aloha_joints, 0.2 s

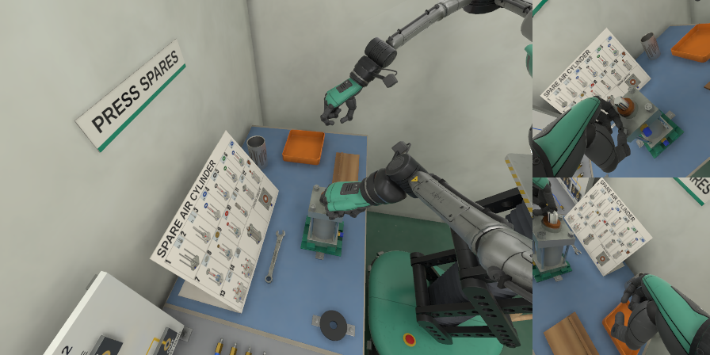R joints 112 69 -123 115 75 -40 28, 480 -226 230, -1 1 -100, 90 43 0, 8, tips 17 30 106, 18 64 108, 6 44 74, -10 40 66, -21 39 60. L joints 109 39 -126 121 46 -55 91, 445 76 187, 1 -1 -100, -98 18 -1, 2, tips 18 -34 106, 19 -59 108, 6 -43 64, -10 -41 58, -21 -40 52. Torso joints 359. Base. Camera 475 453 729, 25 -63 -74, -96 -26 -10
[1.899, 0.683, -2.194, 2.112, 0.799, -0.955, 1.596, 0.02, 0.018, -0.034, 0.106, 0.019, -0.059, 0.108, 0.006, -0.043, 0.064, -0.010, -0.041, 0.058, -0.021, -0.040, 0.052, 1.963, 1.199, -2.148, 2.004, 1.305, -0.702, 0.489, 0.09, 0.017, 0.030, 0.106, 0.018, 0.064, 0.108, 0.006, 0.044, 0.074, -0.010, 0.040, 0.066, -0.021, 0.039, 0.060, 0.359, 0.000, 0.000, 0.000]

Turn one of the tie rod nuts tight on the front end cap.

[1.899, 0.644, -2.188, 2.110, 0.811, -1.039, 1.714, 0.04, 0.018, -0.032, 0.106, 0.019, -0.061, 0.108, 0.006, -0.043, 0.065, -0.009, -0.040, 0.058, -0.021, -0.039, 0.053, 1.965, 1.200, -2.147, 2.005, 1.307, -0.704, 0.487, 0.08, 0.017, 0.031, 0.106, 0.017, 0.063, 0.108, 0.006, 0.043, 0.073, -0.010, 0.040, 0.066, -0.021, 0.039, 0.059, 0.358, 0.000, 0.000, 0.000]
